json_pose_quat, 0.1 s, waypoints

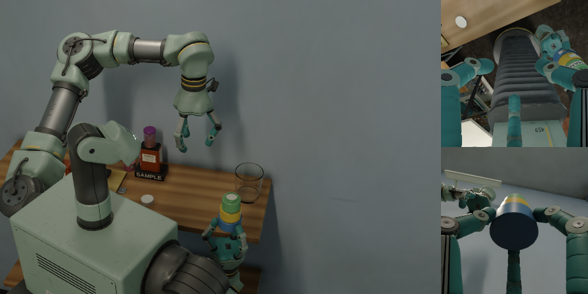R 373 -100 160, 0 0 100, 63 -78 0, 52, tips 0 -34 146, 29 17 146, -31 16 146. L 428 48 318, -6 -3 -100, 48 -88 0, 60, tips 0 38 147, 33 -19 146, -33 -19 147. Base. Camera -537 -597 1165, 69 40 -60, 53 -85 3
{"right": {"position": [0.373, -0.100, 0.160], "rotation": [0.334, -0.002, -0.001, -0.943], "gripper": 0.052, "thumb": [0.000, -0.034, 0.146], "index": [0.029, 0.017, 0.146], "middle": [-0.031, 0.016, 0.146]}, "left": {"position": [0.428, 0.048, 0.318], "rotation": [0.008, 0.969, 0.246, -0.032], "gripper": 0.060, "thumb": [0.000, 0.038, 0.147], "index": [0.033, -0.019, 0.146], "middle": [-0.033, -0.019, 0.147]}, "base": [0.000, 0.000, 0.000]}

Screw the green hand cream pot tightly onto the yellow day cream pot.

{"right": {"rotation": [0.215, -0.004, -0.001, -0.977], "gripper": 0.037, "thumb": [-0.001, -0.012, 0.138], "index": [0.010, 0.002, 0.137], "middle": [-0.006, -0.001, 0.135]}, "left": {"position": [0.441, 0.084, 0.323], "rotation": [0.012, 0.912, 0.409, -0.035], "gripper": 0.061, "thumb": [0.000, 0.039, 0.147], "index": [0.033, -0.020, 0.147]}, "base": [0.000, 0.000, -0.001]}
